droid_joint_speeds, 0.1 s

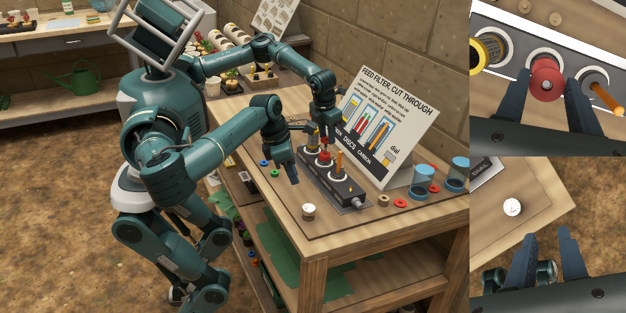R joints 139 67 -119 126 -82 81 56, 405 -268 235, 34 1 -94, 1 -100 -1, 23. L joints 106 11 -104 74 -82 84 89, 548 41 161, 16 9 -98, 48 -88 0, 37. Torso joints 335. Base. Camera 306 -1074 834, -5 83 -55, 100 3 -4

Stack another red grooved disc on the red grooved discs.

[0.00, 0.00, 0.00, 0.00, 0.00, 0.00, 0.00, 0.79, -0.11, 0.01, -0.07, 0.04, -0.08, -0.12, 0.05, 0.74, 0.000, 0.000, 0.000, 0.00]
